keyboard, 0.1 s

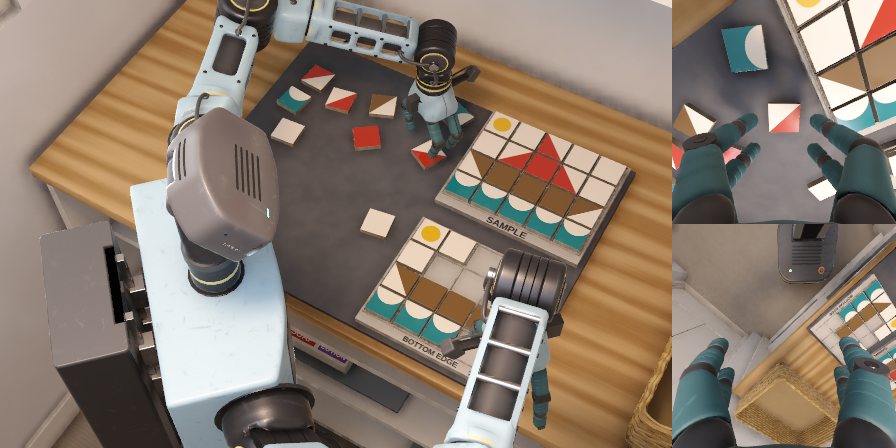R 168 1175 551, 0 100 0, -24 0 97, 112, tips 19 -66 131, 19 66 131, -19 66 131, -19 -66 131. L 113 1435 1141, 0 100 0, 50 0 -87, 53, tips 18 34 130, 19 -35 131, -19 -35 131, -19 35 131. Base. Camera 1509, -3 83 55, 100 4 0

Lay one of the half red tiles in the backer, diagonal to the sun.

L> f3 x1
